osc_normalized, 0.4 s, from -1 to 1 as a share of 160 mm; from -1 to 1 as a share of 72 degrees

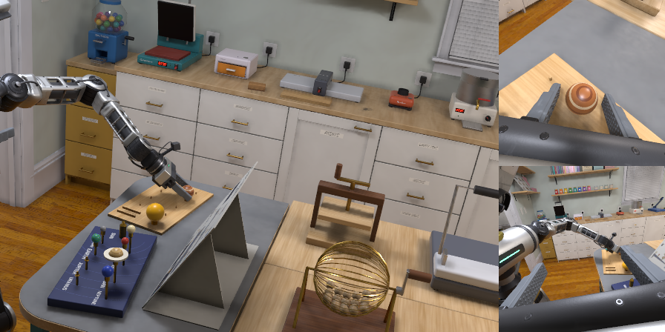R 372 -97 1257, -26 96 -7, 95 27 13, 110. L 479 561 922, 60 48 -64, 62 -78 0, 63. Camera 1536 -968 1826, -45 81 -39, 84 53 13

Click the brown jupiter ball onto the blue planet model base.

[0.000, 0.000, 0.000, 0.000, 0.000, 0.000, -1.00, 0.000, 0.000, -0.003, 0.000, 0.000, 0.000, 0.41]
